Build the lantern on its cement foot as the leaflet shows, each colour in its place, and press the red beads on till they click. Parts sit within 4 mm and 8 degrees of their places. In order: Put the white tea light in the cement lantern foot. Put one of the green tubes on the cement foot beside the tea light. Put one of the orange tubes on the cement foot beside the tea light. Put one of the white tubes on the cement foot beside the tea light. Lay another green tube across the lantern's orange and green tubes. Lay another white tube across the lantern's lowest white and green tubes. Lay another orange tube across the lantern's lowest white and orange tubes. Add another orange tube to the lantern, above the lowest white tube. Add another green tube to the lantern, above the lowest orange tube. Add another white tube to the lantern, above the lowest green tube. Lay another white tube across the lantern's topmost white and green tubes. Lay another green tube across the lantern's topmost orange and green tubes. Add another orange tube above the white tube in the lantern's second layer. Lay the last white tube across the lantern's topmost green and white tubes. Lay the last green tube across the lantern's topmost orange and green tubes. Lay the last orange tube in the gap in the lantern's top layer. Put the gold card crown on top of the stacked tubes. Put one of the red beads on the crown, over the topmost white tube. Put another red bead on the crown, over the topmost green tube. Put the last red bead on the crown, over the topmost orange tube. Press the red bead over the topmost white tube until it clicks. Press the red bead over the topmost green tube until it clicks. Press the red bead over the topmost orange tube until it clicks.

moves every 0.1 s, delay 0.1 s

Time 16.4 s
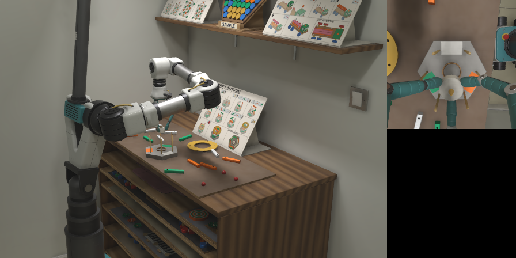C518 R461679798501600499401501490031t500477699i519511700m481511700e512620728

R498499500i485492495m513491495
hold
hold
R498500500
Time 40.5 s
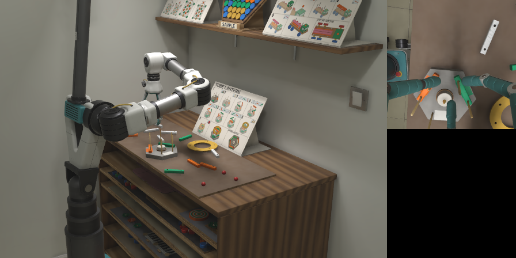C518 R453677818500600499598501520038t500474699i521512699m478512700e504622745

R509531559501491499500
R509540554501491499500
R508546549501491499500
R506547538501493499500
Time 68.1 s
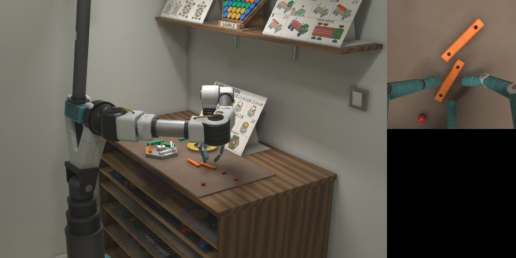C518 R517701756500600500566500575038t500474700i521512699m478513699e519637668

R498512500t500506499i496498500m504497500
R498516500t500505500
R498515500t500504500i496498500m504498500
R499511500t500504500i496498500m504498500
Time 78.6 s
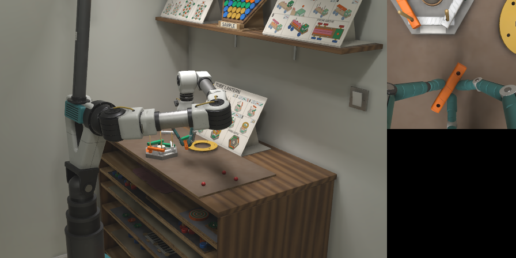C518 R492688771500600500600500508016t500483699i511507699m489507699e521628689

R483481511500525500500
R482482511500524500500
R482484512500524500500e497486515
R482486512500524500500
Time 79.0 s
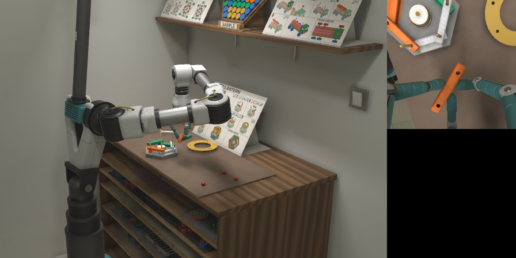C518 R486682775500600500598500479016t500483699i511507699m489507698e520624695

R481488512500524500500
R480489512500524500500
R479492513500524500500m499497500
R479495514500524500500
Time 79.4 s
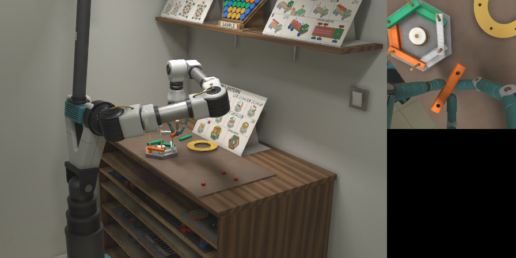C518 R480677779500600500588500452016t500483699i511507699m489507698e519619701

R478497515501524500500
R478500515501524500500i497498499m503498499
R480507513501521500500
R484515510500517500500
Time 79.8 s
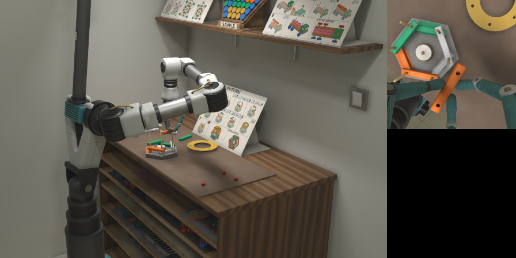C518 R473676784500600500571500430016t500483699i511507698m488507698e517616708

R490514506500511500500
Re500501501
hold
Ri498496499m502497499
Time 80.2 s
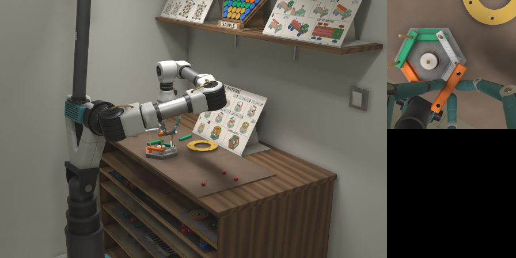C518 R470681786500600500559500419016t500483699i511507698m489507698e517617712

hold
hold
R499500501500499500500
R499500502500498500500
R499501502
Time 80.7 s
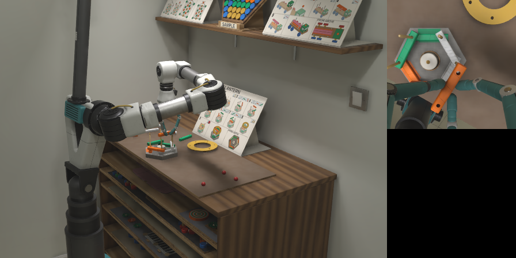C518 R470681786500600500559500419016t500483699i511507699m489507698e517616712

R499502501
R498505500
R498508500
R498511500
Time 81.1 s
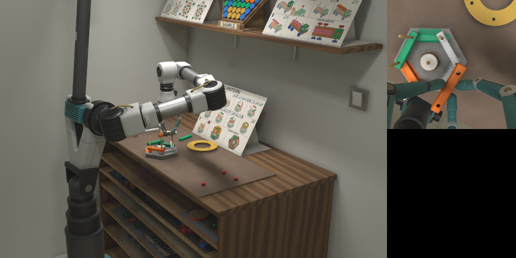C518 R470682787500600500560500420016t500483699i511507699m489507698e517617712

R499514500
R499522500
R499529501
R499528501
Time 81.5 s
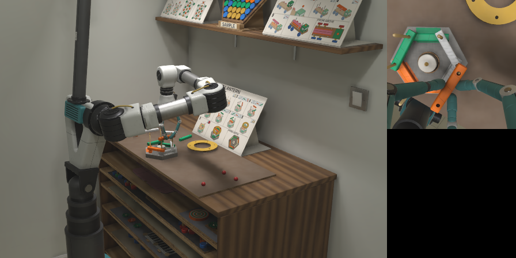C518 R470687787500600500560500420016t500483699i511507698m489507698e517620712

R499522500t500505499i498495499m500497500
R498512500
hold
R498501500
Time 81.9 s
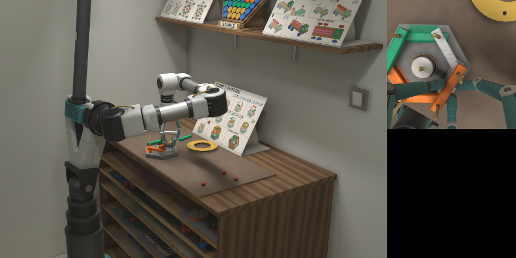C518 R470695787500600500560500420016t500483699i511507699m489507698e518624713

R498500500
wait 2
Rt500502499i499498499m500499499
R499500500t500499500i500500501m501500500
Ri501500500m499500500
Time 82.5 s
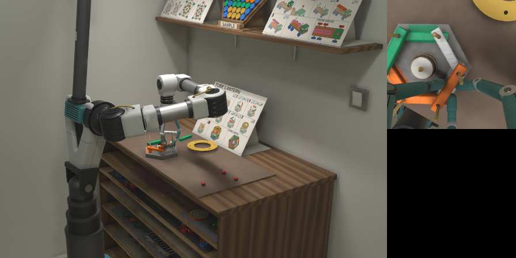C518 R470696787500600500560500420016t500483699i511507699m489507698e518624713

Rt500499500i502500500m498501500
Rt500498500i502501499m497501500
R498497501t500497500i503501500m497501500
R498486501t500493500i509504500m492504500
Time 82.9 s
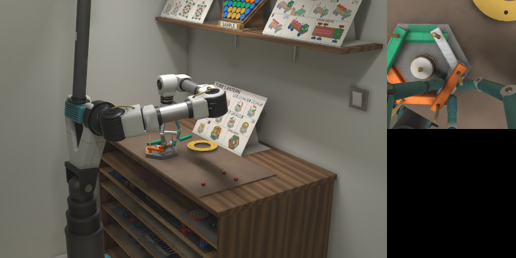C518 R470696787500600500560500420020t500481699i512508699m487508698e518625713

R498471501t500496500i508504501m493504501
R499454502t500498500i506503501m494503501e496477497
R500446506e494474501
R506455522500498500500e491478514
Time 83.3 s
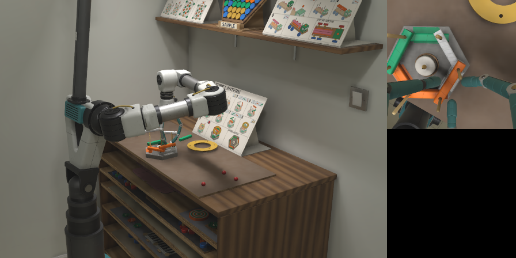C518 R470688787500600500560500420036t500475699i521512699m479512699e518621713

R512471540499496500500
R516486555499495500500
R518495561500494500500
R518501562500494499500
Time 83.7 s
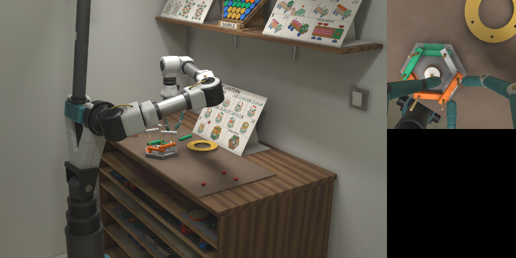C518 R473677798500600500563500422037t500475699i521513700m478513699e514615720

R519506562501494499500
R518513560501494499500
R518520559501494499500
R517527556501494499500
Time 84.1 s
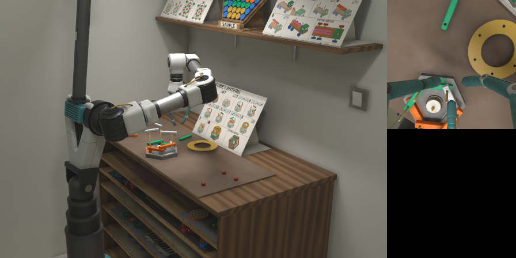C518 R480678819499600499568500427037t500475699i521513700m478513699e508617736

R517531554501494499500
R516534553501495499500
R515536550502495499500
R512538539501496499500
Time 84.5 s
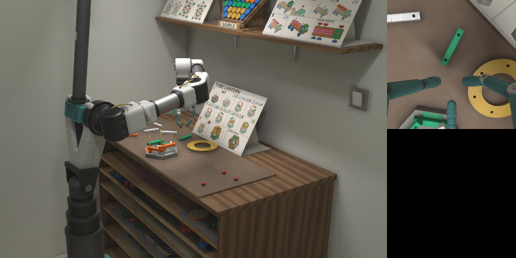C518 R486688838499600499573500432037t500475699i521513700m478513699e500623751

R508536526
R504525513501498499500
hold
hold
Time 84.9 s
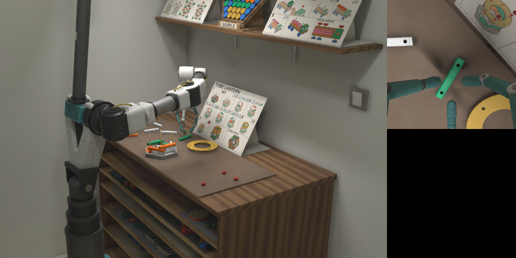C518 R489700848499600499575500434037t500475699i521513700m478513699e493630760

R498500500501500499500
hold
hold
hold
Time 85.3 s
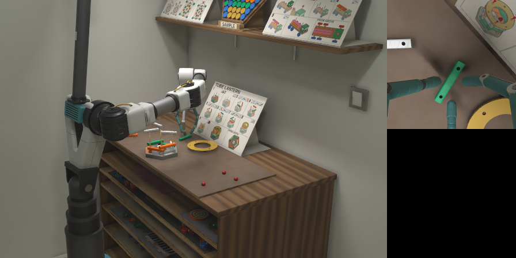C518 R490701849500600500576500435037t500475699i521513700m478513699e493630759

R499505500t500504500i496497500m504497500
R499511500
R499516499t500504500i495497500m504498500
R498516499t500504500i495497500m504498500
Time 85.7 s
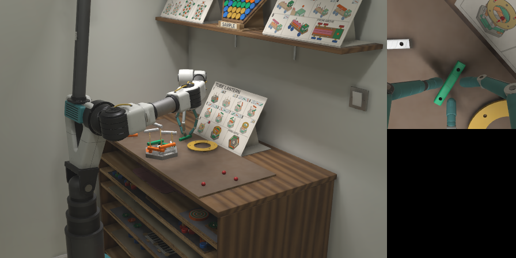C518 R490703849500600500576500435029t500479699i518510700m482510699e494631759

R498512499t500504500i495497500m504498500
R498507500t500504500i495497500m504498500
Rt500499500i499500500m504498500
Rm504497500
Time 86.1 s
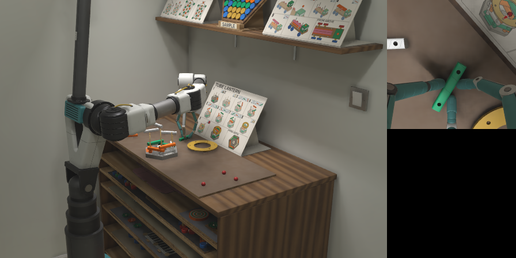C518 R490707849500600500576500435019t500482699i512508700m486508699e494634759

Rm504497500
Rm504497500
Rt500503499i495497498m503497498
R498497500t500506498i493495497m504497497
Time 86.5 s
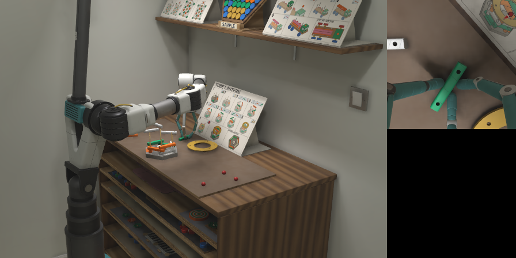C518 R490708849500600500576500435018t500480699i512508700m490506700e494634759

R498485499
R496470497500499500500i498497500m503497499
R489458487500494500500t500505499i500498500
R480454475500488500500m502496500
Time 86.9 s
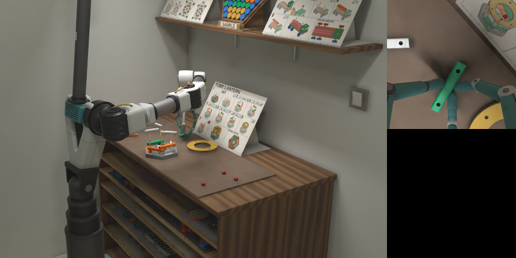C518 R489702848500600500576500435013t500482699i508506699m492506698e494632759

R472455464500482500500i499497499m501495499
R467456459499479500500
R465459456499478500500e516476472
R464462455499478500500
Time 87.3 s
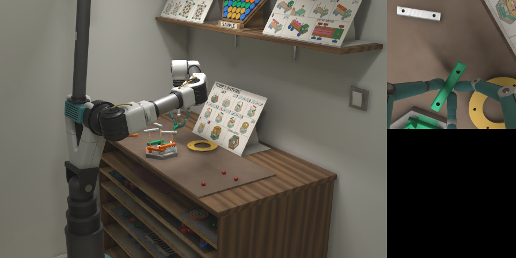C518 R480687837501600501588500452013t500482699i508506698m492506699e500623751

R462469453499478500500
R460476451499477501500
R458485449499477501500
R458493447498478501500i500497500
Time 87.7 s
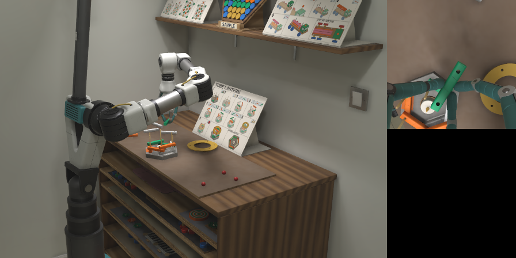C518 R468677821501600501597499476013t500482699i508506698m492506699e505616741

R457497446498478500500
R458500448499479500500
R465508458499482500500
R475515469499487501500e506509492
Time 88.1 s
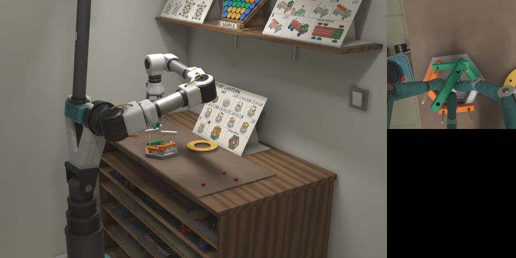C518 R454676803501600501600499502013t500481699i508506699m492505699e508616735

R485515483e504506495
R493508493499497501500i501496499m501496499e502503497
R496502498e502503498
hold
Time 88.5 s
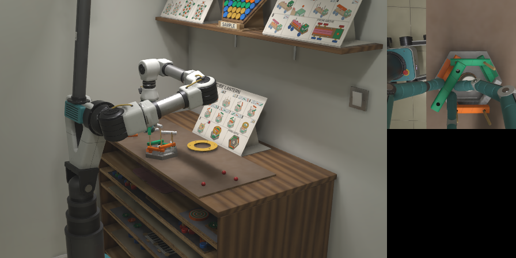C518 R450681797500600500599500510013t500481699i509505698m492506699e510617733

hold
hold
R499501500500501500500
R500503500500502500500
R501506500
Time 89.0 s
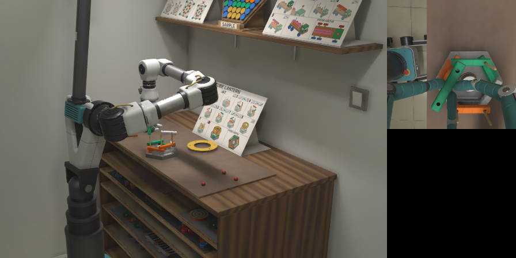C518 R449681797500600500599500510013t500481699i509505698m492505699e510618733

R500509500
R499511500
R498514500
R499522500
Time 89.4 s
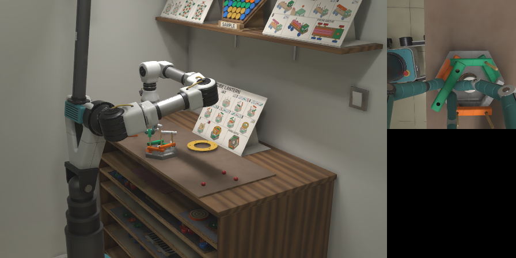C518 R450684797500600500600500509013t500481699i509505698m492505699e510619733

R499529500
R499528500
R498522500
R498512500
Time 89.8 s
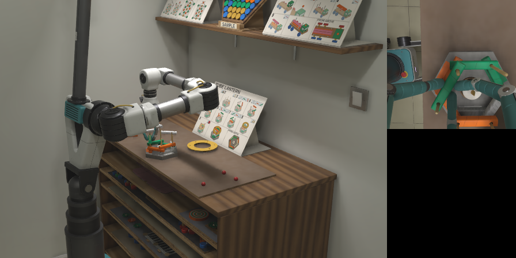C518 R450692797500600500600500509013t500481699i509505698m492506699e511624733

hold
hold
hold
hold
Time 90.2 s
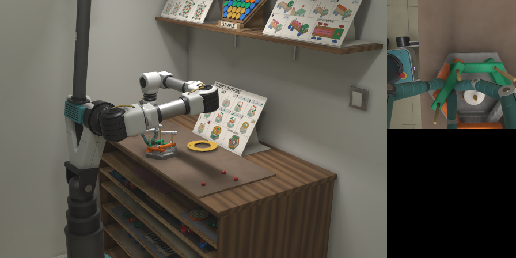C518 R450696797500600500600500509013t500481699i509505698m492506699e511626733

R499500500t500503499i500498500m500498500
R499501500t500499500i499500500m500499500
Ri501500500m499500500
Rt500499500i502501500m498501500
Rt500498500i503501500m497501500
R498498500t500497500i503501500m497502500
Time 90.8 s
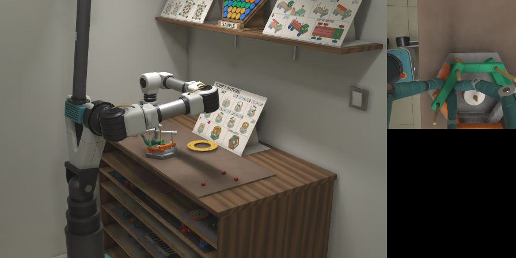C518 R450696797500600500600500509016t500480699i510506698m491506699e512626733

R498489500t500493500i510505500m490506500
R498477500t500495500i509505501m490505500
R498463500t500499500i507504501
R498455500i503502501m497501501
